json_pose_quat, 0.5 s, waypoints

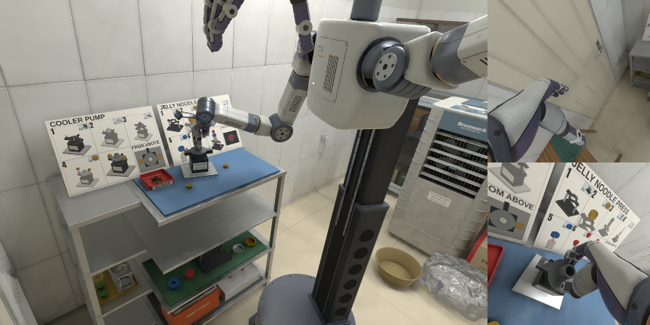R 464 -393 145, 0 0 -100, 8 -100 0, 35, tips 14 22 124, 24 71 125, 6 72 125, -10 42 58, -22 40 52. L 442 400 646, 0 0 -100, -100 0 0, 96, tips 15 12 123, 21 -106 124, 4 -106 125, -13 -107 122, -28 -104 102. Camera 548 763 676, -22 -86 -47, -97 22 6
{"right": {"position": [0.464, -0.393, 0.145], "rotation": [0.000, 0.999, 0.041, -0.001], "gripper": 0.035, "thumb": [0.014, 0.022, 0.124], "index": [0.024, 0.071, 0.125], "middle": [0.006, 0.072, 0.125], "ring": [-0.010, 0.042, 0.058], "little": [-0.022, 0.040, 0.052]}, "left": {"position": [0.442, 0.400, 0.646], "rotation": [0.000, 0.707, -0.707, 0.000], "gripper": 0.096, "thumb": [0.015, 0.012, 0.123], "index": [0.021, -0.106, 0.124], "middle": [0.004, -0.106, 0.125], "ring": [-0.013, -0.107, 0.122], "little": [-0.028, -0.104, 0.102]}}

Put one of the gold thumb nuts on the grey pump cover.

{"right": {"position": [0.456, -0.394, 0.166], "gripper": 0.034, "thumb": [0.015, 0.024, 0.124], "middle": [0.006, 0.071, 0.125], "ring": [-0.010, 0.040, 0.066], "little": [-0.021, 0.039, 0.060]}}
